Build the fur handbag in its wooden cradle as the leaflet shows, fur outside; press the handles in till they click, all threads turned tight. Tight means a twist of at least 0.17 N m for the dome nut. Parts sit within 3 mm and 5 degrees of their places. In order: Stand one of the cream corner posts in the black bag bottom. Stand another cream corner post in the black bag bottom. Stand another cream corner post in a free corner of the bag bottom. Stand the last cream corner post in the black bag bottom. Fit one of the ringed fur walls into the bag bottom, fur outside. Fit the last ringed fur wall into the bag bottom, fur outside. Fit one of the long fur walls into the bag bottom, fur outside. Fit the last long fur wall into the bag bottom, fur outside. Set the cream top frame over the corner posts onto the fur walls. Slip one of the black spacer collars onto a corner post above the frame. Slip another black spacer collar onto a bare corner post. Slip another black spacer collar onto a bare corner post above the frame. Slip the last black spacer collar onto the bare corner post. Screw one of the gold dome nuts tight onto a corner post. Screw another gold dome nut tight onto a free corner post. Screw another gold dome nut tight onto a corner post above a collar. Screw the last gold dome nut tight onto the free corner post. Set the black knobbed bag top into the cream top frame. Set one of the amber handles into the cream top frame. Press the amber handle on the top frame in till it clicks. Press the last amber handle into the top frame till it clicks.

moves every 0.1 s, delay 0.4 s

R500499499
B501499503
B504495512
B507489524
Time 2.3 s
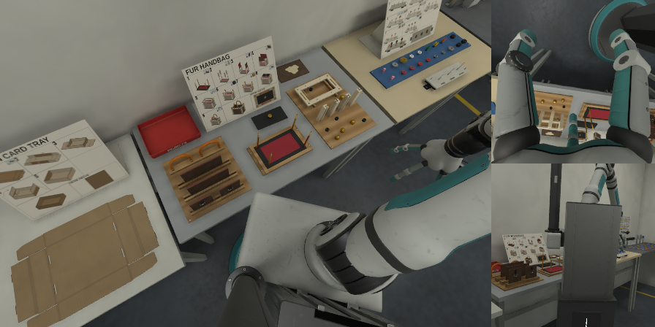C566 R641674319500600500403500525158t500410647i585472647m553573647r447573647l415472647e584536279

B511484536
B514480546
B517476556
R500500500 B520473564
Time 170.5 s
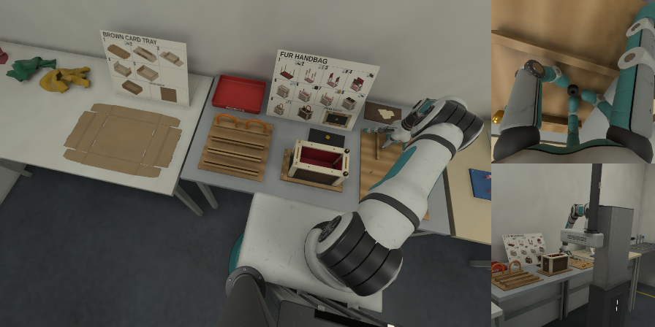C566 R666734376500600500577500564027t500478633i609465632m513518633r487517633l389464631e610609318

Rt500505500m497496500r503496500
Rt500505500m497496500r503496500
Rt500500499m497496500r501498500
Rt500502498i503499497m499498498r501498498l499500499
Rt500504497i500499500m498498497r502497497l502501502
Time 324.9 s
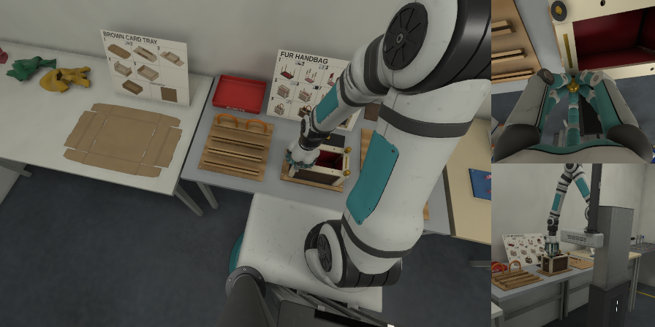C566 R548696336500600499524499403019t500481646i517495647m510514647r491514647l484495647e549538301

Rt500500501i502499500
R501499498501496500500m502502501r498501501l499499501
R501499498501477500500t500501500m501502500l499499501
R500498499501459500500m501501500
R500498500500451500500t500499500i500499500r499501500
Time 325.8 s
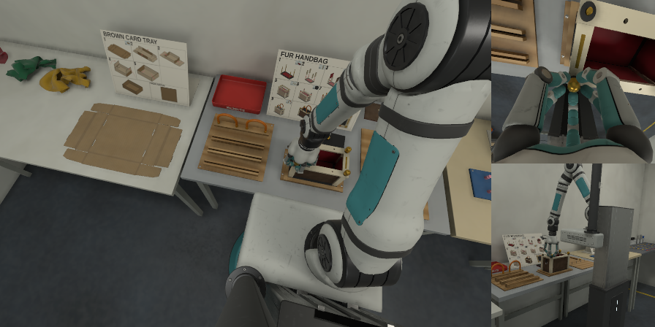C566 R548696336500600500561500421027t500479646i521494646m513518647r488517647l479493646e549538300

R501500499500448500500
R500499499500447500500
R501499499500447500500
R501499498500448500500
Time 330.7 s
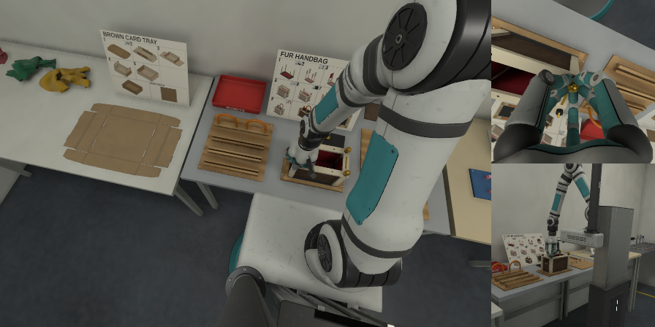C566 R548696336501600500439501579015t500484646i515495646m508513646r491512646l486496646e548538300

R499499498500552501500
R499499499500552501500
R499498499500552500500
R499499499500552500500t499519489m487477483r514478483l525508482
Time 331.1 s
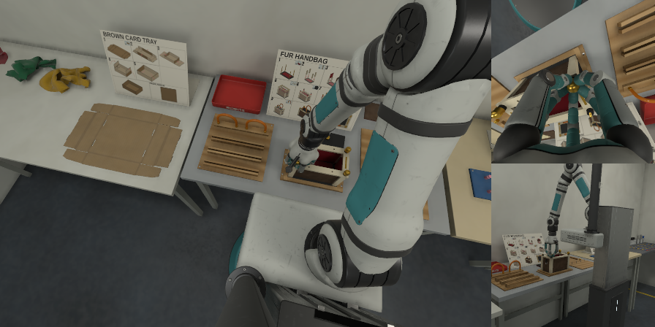C566 R548696336501600500513500599015t500484646i515495645m508513646r491513646l486496646e548538300

R499499499500552500500
R500498499501553500500
R500499499501552500500
R500499499500552500500t499519488r514477482
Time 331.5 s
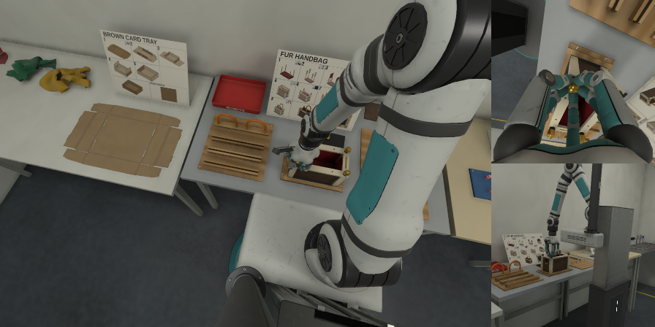C566 R548696336500600499580501561015t500484646i515496645m507513646r491513646l486496646e548538301

R500499499500552500500
R500499499501552500500
R500499499501552500500t499519488i477509484m486477482r514478482l524509483
R500499499500552500500
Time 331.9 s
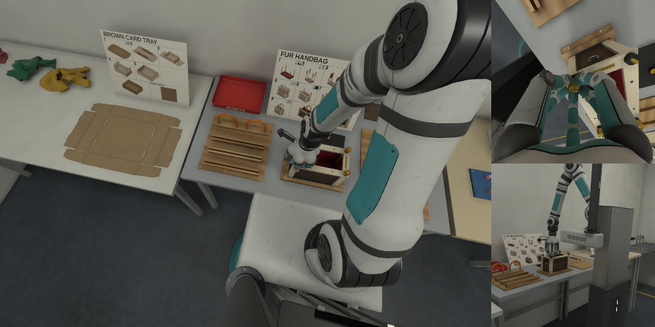C566 R548696336500600500599500486015t500484646i515496646m508513647r491513646l486496646e549538301

R500499499500542501500
R500499499500522500500t499519488r515478482
Rt499519488l523509483
Rt499515491i483507489m490482487r511483488l517507488
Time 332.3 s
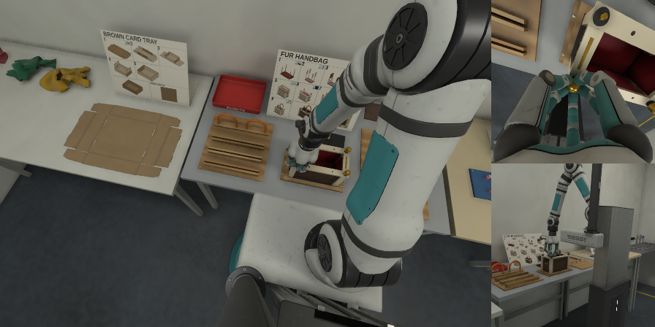C566 R548696336500600500560500420015t500484646i515496646m508513647r491512646l486496646e549538301

Rt499516491i481508488m489481487r511482487l518507488
Rt499509495i489504494m494489493r507489493l511504494
Rt500501499i499500499m499499499r501499499l501500499
Rt500499500i500500499m500500499r500500499l499500500
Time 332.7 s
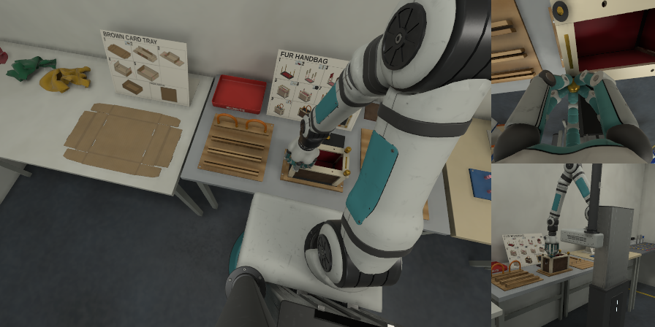C566 R548696336500600500524500403015t500484646i515496646m508513647r491513646l486497646e548538301

Ri500500499m500500499r499500500
Rt500499500
Ri500499500m500500499r499500500l499500500
Rt500496500i503499500m502503500r498503500l496499500
Rr498503499l496499499
hold
Ri501499500m502501500l498499500
R501499498501491501500r499501501l498499501
R501499499501472501500
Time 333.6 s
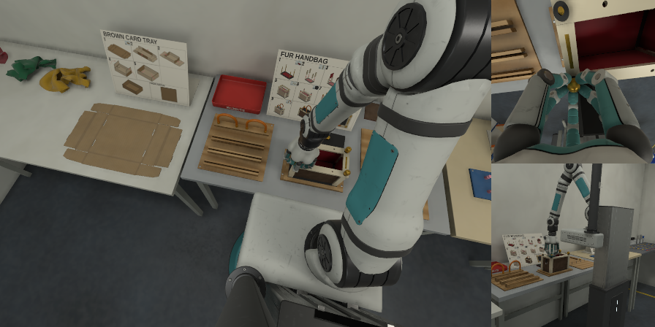C566 R548696336500600500525500403021t500481647i518495646m510516646r489515647l483496646e548538301

R501499499500456500500i500499501l499499501
R501499499500450500500
R501499499500449500500
R501499499500449500500
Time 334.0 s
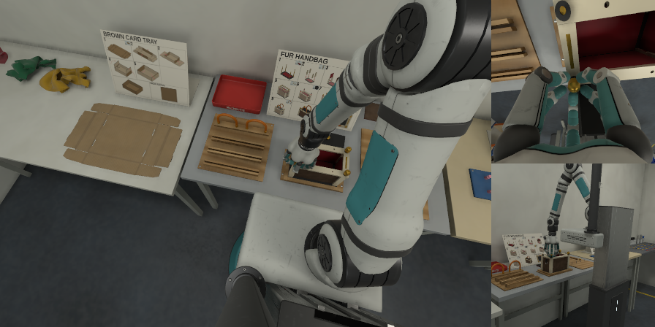C566 R548696336500600500530500405027t500478647i520494646m512518647r488517646l480495646e549538300

R501499499500449500500
R501499499500449501500
R501499499500449501500
R501499499500449500500
